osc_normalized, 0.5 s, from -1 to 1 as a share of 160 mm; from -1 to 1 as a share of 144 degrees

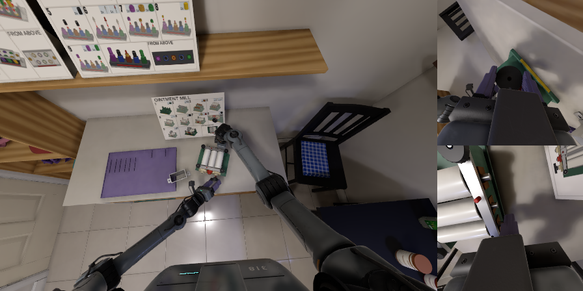R 542 -47 75, 0 0 -100, 96 -27 0, 0. L 326 13 73, 62 -61 -50, 21 74 -64, 54. Base. Camera 216 -3 943, 36 -2 -93, -6 -100 0

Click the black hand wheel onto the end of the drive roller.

[0.000, 0.000, 0.000, 0.000, 0.000, 0.000, 1.00, 0.034, -0.008, 0.003, 0.000, 0.000, 0.000, 0.06, 0.000, 0.000, 0.000]
